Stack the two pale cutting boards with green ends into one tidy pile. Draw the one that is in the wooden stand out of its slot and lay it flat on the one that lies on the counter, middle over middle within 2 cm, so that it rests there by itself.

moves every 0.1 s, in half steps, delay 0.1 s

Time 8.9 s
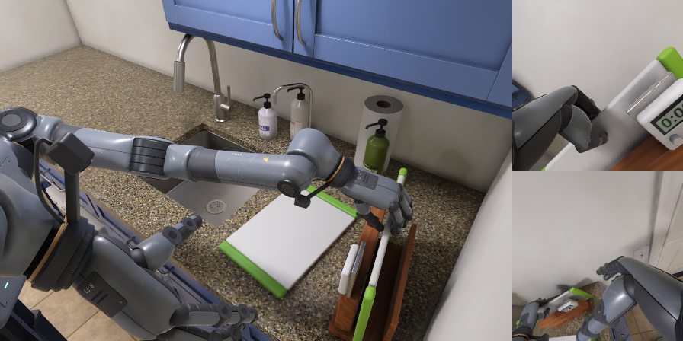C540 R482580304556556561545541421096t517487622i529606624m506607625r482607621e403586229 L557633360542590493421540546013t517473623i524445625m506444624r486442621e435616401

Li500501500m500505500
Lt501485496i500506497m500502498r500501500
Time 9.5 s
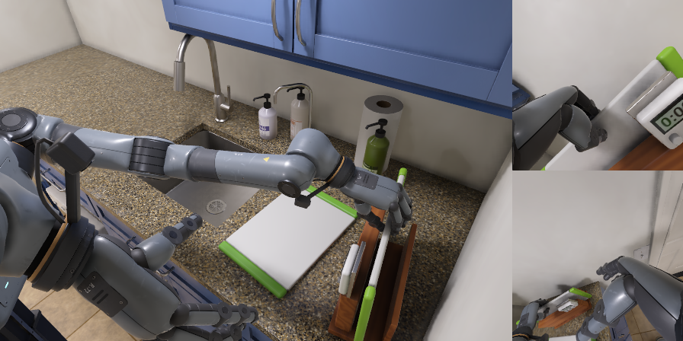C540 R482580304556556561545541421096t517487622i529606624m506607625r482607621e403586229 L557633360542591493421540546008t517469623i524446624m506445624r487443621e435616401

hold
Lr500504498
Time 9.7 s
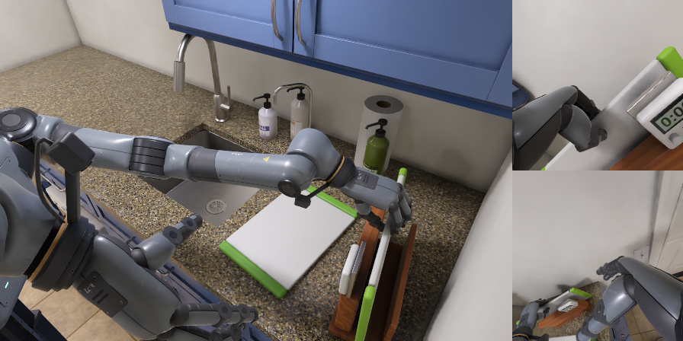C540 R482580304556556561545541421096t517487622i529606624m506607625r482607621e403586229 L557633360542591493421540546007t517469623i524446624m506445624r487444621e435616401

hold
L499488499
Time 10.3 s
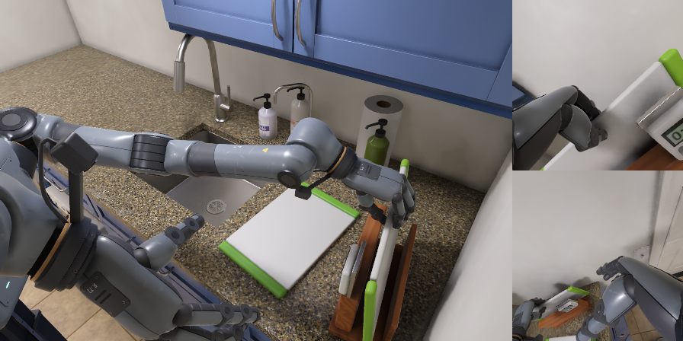C540 R483581304556556561545541421096t517487622i529606624m506607625r482607621e403586229 L556622359542591493421540546007t517470623i524447624m506447624r487445620e436611401

L487398487
L485402490499500496500
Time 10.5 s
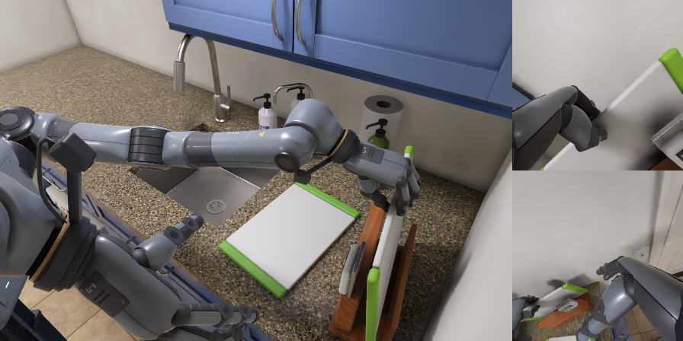C540 R482580304556556561545541421096t517487622i529606624m506607625r482607621e403586229 L555611357542591493421540546007t517470623i524447624m506447624r487445620e436605399

L470402496494500489500
L456404504490498482500
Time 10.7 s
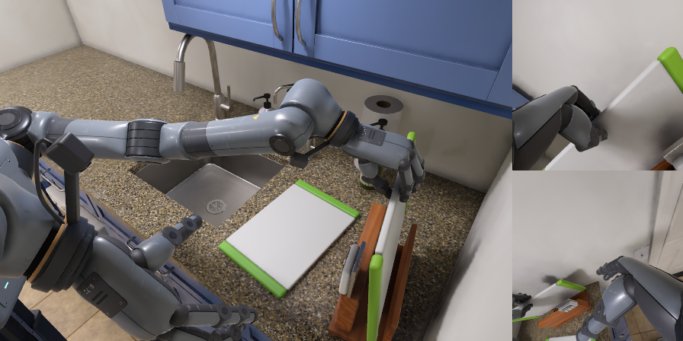C540 R482581303556556561545541421096t517487622i529606624m506607625r482607621e403586229 L553600356545589491423544545007t517470623i524447624m506447624r487445620e436604402

R497498503 L442406509487498476500
L431406515486500472500
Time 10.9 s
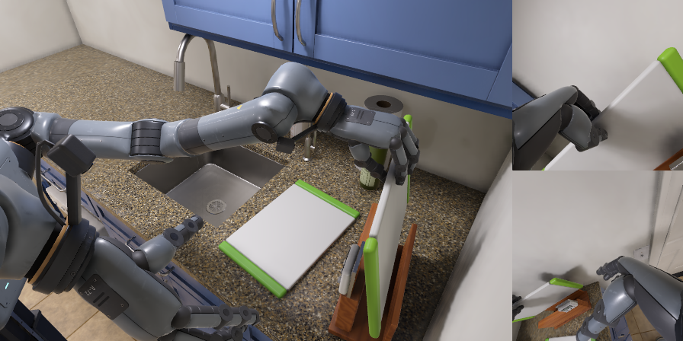C540 R482581304556556561545541421096t517487622i529606624m506607625r482607621e403586229 L547590357553584488426553543007t517470623i524447624m506447624r487445620e436609407

L426408516485500470500
L421424522486502474500
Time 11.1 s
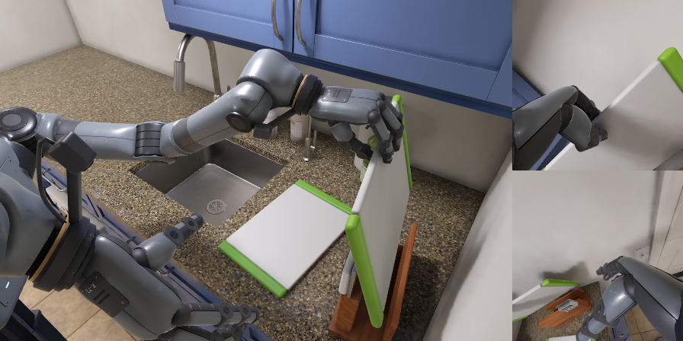C540 R482580304556556561545541421096t517487622i529606624m506607625r482607621e403586229 L540580358562577484433563539007t517470623i524447624m506447624r487445620e434615412

L411446532489504480500r500503499e477550554
L406474547492504486500e468556562
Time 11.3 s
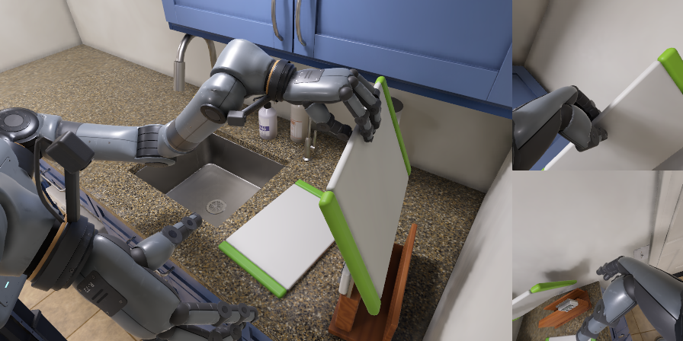C540 R482580303556556561545541421096t517487622i529606624m506607625r482607621e403586229 L530574361568571480439569537007t517470623i524447624m506446624r487445621e432620417

L408504560496506493500
L419530569497510497500
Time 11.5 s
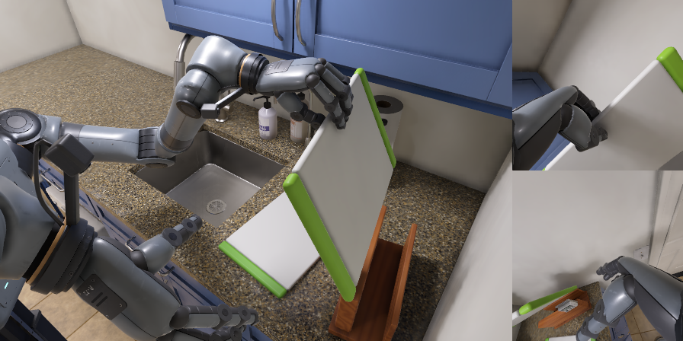C540 R482580303556556561545541421096t517487622i529606624m506607625r482607621e402585229 L520574367570568477442572537007t517470623i524447624m506447624r487445621e428626424

L437554573497512497500
L460574570499512499500
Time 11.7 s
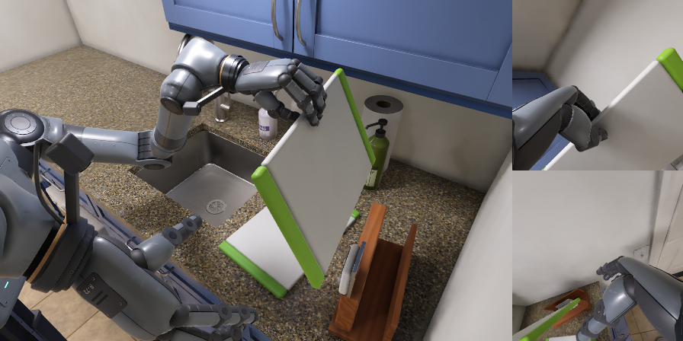C540 R482580304556556561545541421096t517487622i529606623m506607625r482607621e403585229 L513579375569567474444573539007t517470623i524447624m506446624r487445621e422634431

L483586562499512499500
L497592557499512499500
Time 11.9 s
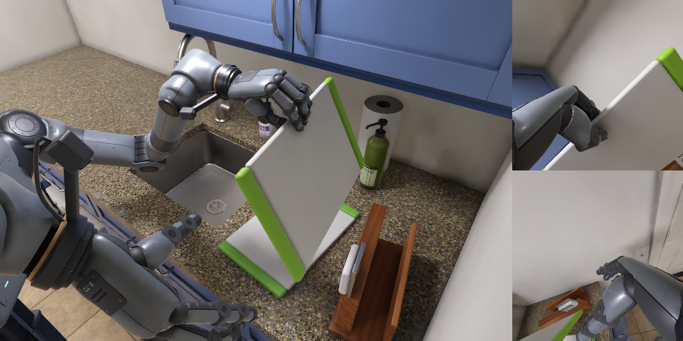C540 R482580304556556561545541421096t517487622i529606624m506607625r482607621e403585229 L511588382568567470446573541007t517470623i524447625m506446624r487445621e414641436

L502594554499510499500
L504594555499510499500
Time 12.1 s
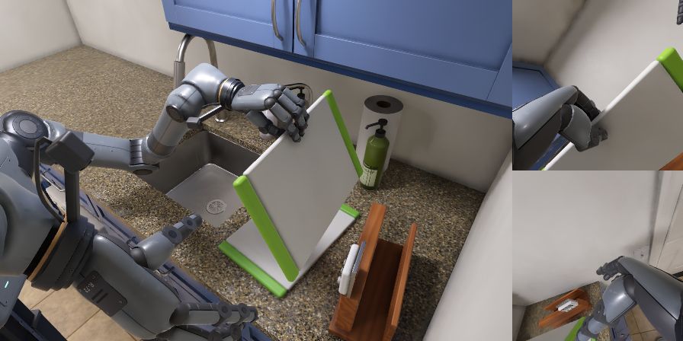C540 R482580304556556561545541421096t517487622i529606624m506607625r482607621e402585229 L511599388567566467448574543007t517470623i524447625m506446624r487445621e407646440

L505594557500512497500
L504592558500512497500e447522526
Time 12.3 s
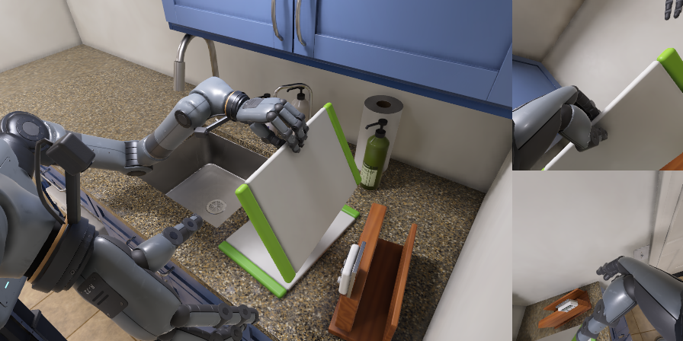C540 R482580304556556561545541421096t517487622i529606624m506607625r482607621e402585229 L512610393566566464451574546007t517470623i524447625m506446624r487445621e401648444

L502590557497510497500
L504584550497510497500
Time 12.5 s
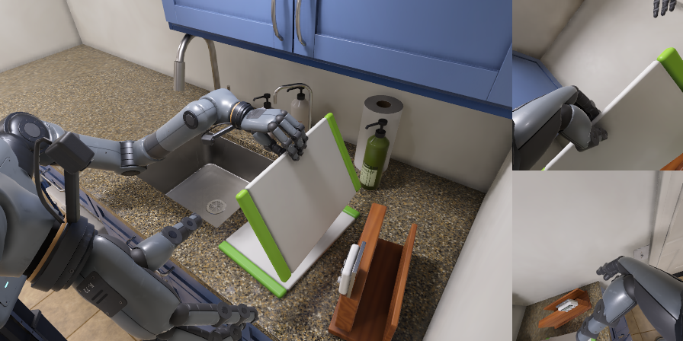C540 R482580304556556561545541421096t517487622i529606624m506607625r482607621e403585229 L512617398565565462453575547007t517470623i524447625m506446624r487445621e398650445

L504568541499508499500
R499500499 L501546527500506500500
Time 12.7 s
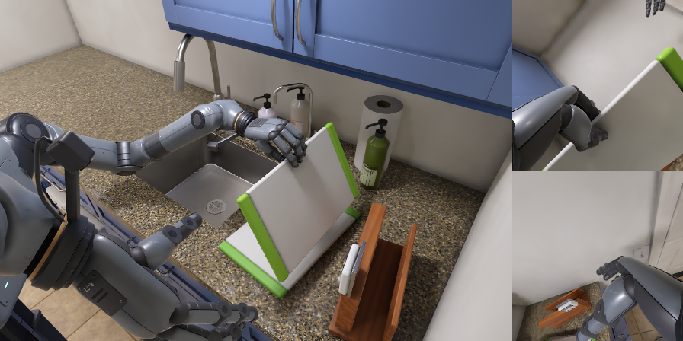C540 R482580304556556561545541421096t517487622i529606624m506607625r482607621e403586229 L513626404565564459455575548007t517470623i524447625m506446624r487445621e394651447

L500520511
hold
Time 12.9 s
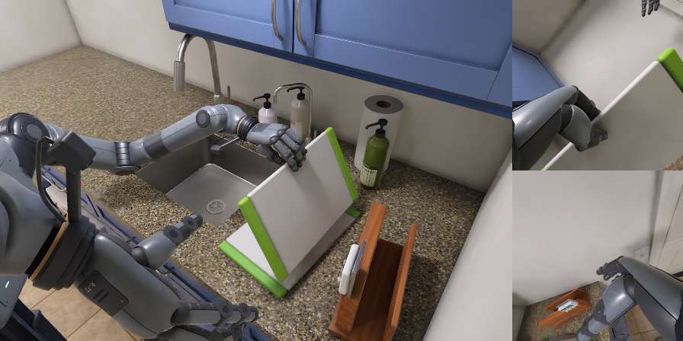C540 R482580304556556561545541421096t517487622i529606624m506607625r482607621e403586229 L513631406564565458456575549007t517470623i524447625m506446625r487445621e392651448

hold
L497496497499500499500
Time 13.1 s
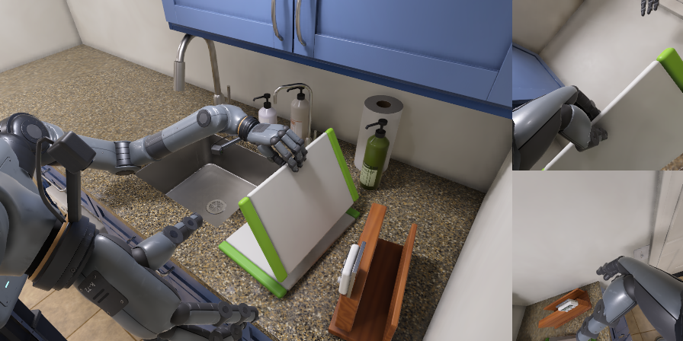C540 R482580304556556561545541421096t517487622i529606624m506607625r482607621e403586229 L513631406563565458456575549007t517470623i524447625m506446624r487445621e392651448

hold
hold
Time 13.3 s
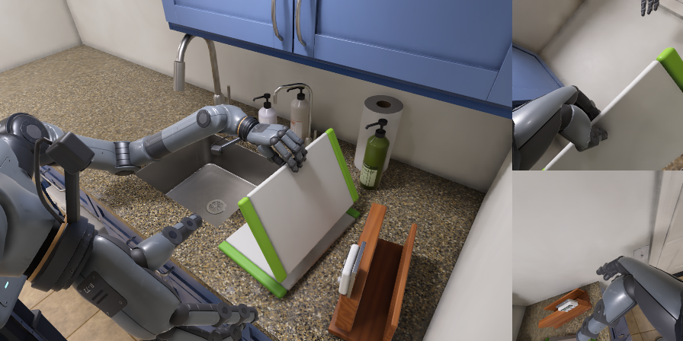C540 R482580304556556561545541421096t517487622i529606623m506607625r482607621e403586229 L513631406564565458456575549007t517470623i524447625m506446624r487445621e392652448

L493510504t504469488i499517492m500509495
L486524506499502499500t504473490i499514493m500508495
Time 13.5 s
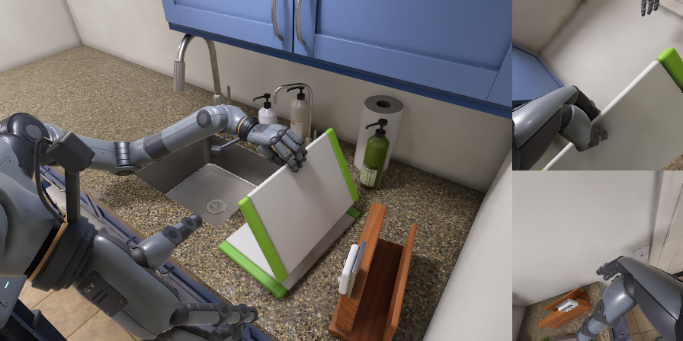C540 R482580304556556561545541421096t517487622i529606624m506607625r482607621e403586229 L513631406564565458456575549007t517470623i524447625m506446624r487445621e392652448

L480538508t504477492i499513494m500507496
L477544514499502501500t503479493i499512495m500506496r500502499
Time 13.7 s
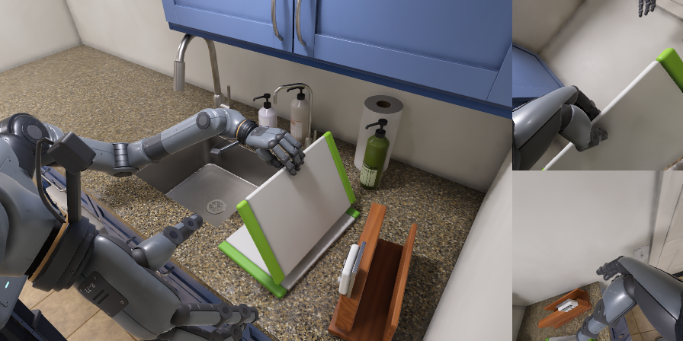C540 R482580304556556561545541421096t517487622i529606624m506607625r482607621e403586229 L511636407563564457456576549008t517470623i524446624m506446624r487445621e389654448

L472546522t503480494i499511496m500506497
L467544529499498501500t502481494
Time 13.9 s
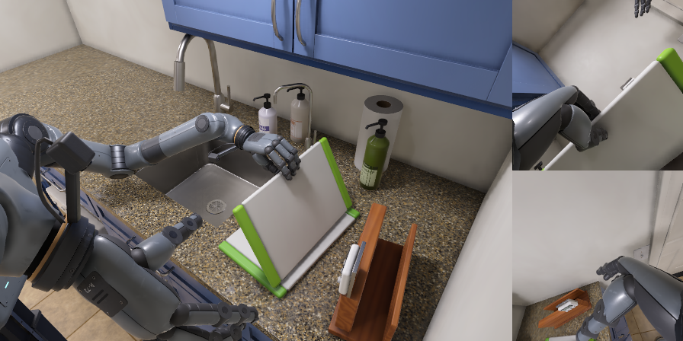C540 R482580304556556561545541421096t517487622i529606624m506607625r482607621e403586229 L508641409563565457456576549008t517470623i524446625m506446624r487445620e385655448

L464552532499496504500t502482495i499510496m500505498r500501500
L466554534497496506500i499509496m500504498
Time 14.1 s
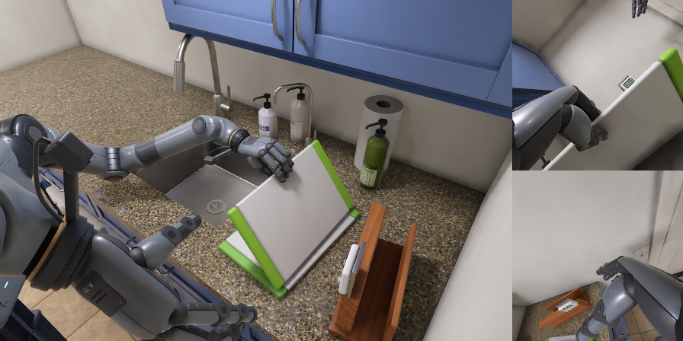C540 R482580304556556561545541421096t517487622i529606624m506607625r482607621e403586229 L504646413563565457454575547007t517471624i524448624m506448623r487446620e380657448

L470558529497498506500t502482495i499507497m500503499
L474560525497498506500m500502499
